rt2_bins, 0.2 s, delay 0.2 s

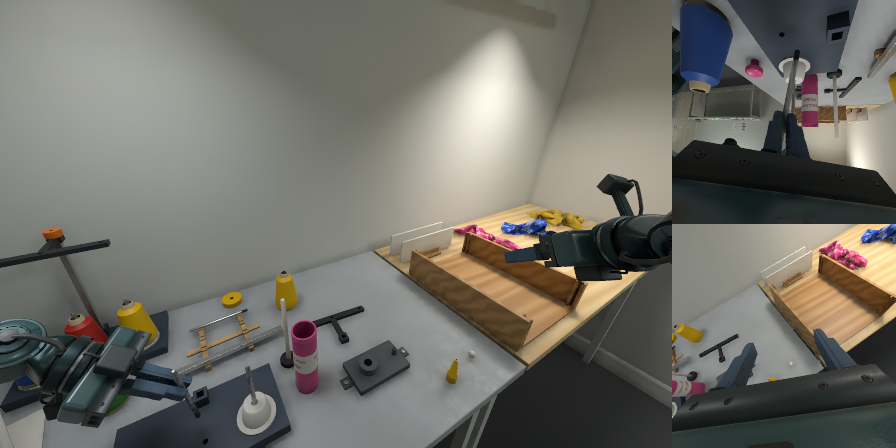R 485 -401 317, 79 0 -61, -1 -100 0, 80. L 403 210 162, 7 -82 -57, 99 -2 16, 7. Base. Head -5 24. Camera 121 -8 558, 91 -8 -41, -9 -100 0

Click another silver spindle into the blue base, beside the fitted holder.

0 128 128 128 128 128 128 70 127 128 126 126 135 136 255 128 128 128 128 128
